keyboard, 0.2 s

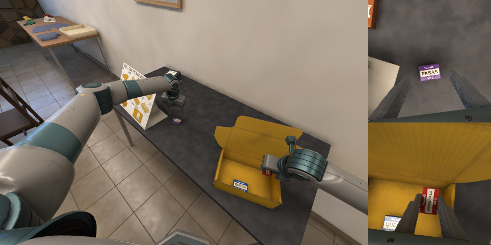R 365 593 288, 15 91 39, 93 0 -36, 35. L -50 632 677, 7 98 16, 93 0 -37, 85. Base. Head 15 46. Camera 708, 0 72 69, 100 0 0

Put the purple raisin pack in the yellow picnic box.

R> d3 f43 w7 x35 L> d1 f27 w2
